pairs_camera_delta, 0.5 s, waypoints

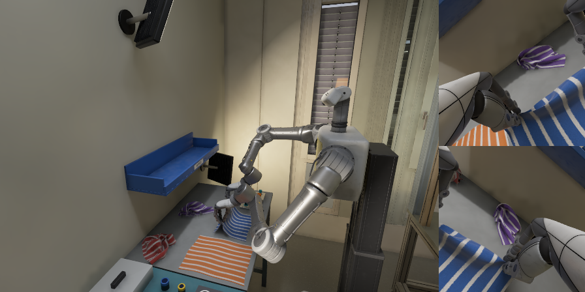R 71 346 1501, -12 94 31, -94 -21 27, 0, tips 16 38 134, 23 53 135, 7 53 135, -11 52 131. L 12 402 1335, -11 94 31, 94 20 -27, 0, tips 17 -40 136, 24 -56 136, 6 -54 136, -11 -51 132. Base. Camera 831, -1 -96 -28

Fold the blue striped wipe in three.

R: position x=+0 y=-13 z=-4 rotation rx=+0.9 ry=-0.6 rz=+2.0 thumb thumb_x=+2 thumb_y=+22 thumb_z=-9 index index_x=-2 index_y=-13 index_z=-5 middle middle_x=+0 middle_y=-5 middle_z=-3 | L: position x=+1 y=-17 z=-7 rotation rx=+0.9 ry=-0.7 rz=+2.3 thumb thumb_x=+4 thumb_y=-26 thumb_z=-10 index index_x=-2 index_y=+16 index_z=-6 middle middle_x=+0 middle_y=+10 middle_z=-5 ring ring_x=+0 ring_y=+0 ring_z=+0 | base forward=+0 left=+0 turn_left=+0.0
